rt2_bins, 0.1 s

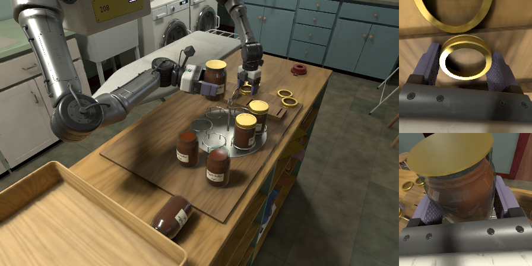R 440 30 232, 90 42 -15, 42 -91 0, 71. L 397 406 26, 0 0 -100, 96 -26 0, 69. Base. Camera 837 -653 658, -43 65 -62, 83 56 0

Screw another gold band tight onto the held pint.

0 128 128 128 128 128 128 95 128 128 131 128 128 128 102 128 128 128
